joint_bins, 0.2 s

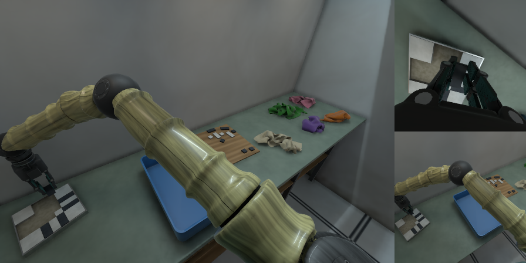R joints 107 -9 48 61 -50 -63 38, 846 225 92, 0 0 -100, 28 -96 0, 25. Torso joints 664. Base. Camera 122 -49 707, 66 -46 -60, -57 -82 0

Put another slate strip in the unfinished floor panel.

120 121 125 117 129 129 128 45 128 128 128 128
